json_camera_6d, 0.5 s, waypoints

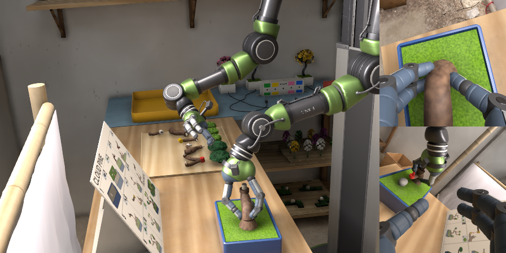R 42 33 1430, 20 42 -88, -70 -57 -43, 36, tips 0 -27 146, 12 26 146, -12 26 147. L 147 229 1222, 15 97 -17, -94 19 28, 17, tips 0 14 143, 12 -19 146, -12 -21 146. Base. Camera 734, -6 -94 -34
{"right": {"position": [0.042, 0.033, 1.430], "rotation": [0.688, -0.704, -0.175, -0.696, -0.573, -0.433], "gripper": 0.036, "thumb": [0.000, -0.027, 0.146], "index": [0.012, 0.026, 0.146], "middle": [-0.012, 0.026, 0.147]}, "left": {"position": [0.147, 0.229, 1.222], "rotation": [-0.308, -0.117, -0.944, -0.940, 0.189, 0.283], "gripper": 0.017, "thumb": [0.000, 0.014, 0.143], "index": [0.012, -0.019, 0.146], "middle": [-0.012, -0.021, 0.146]}, "base": [0.000, 0.000, 0.000]}

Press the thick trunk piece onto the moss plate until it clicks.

{"right": {"position": [0.043, 0.032, 1.430], "rotation": [0.688, -0.704, -0.175, -0.696, -0.573, -0.433], "gripper": 0.036, "thumb": [0.000, -0.027, 0.146], "index": [0.012, 0.027, 0.147], "middle": [-0.012, 0.026, 0.147]}, "left": {"position": [0.148, 0.226, 1.222], "rotation": [-0.311, -0.113, -0.944, -0.939, 0.190, 0.286], "gripper": 0.002, "thumb": [0.000, -0.021, 0.120], "index": [0.012, 0.013, 0.131], "middle": [-0.012, 0.012, 0.131]}, "base": [0.000, 0.000, 0.000]}
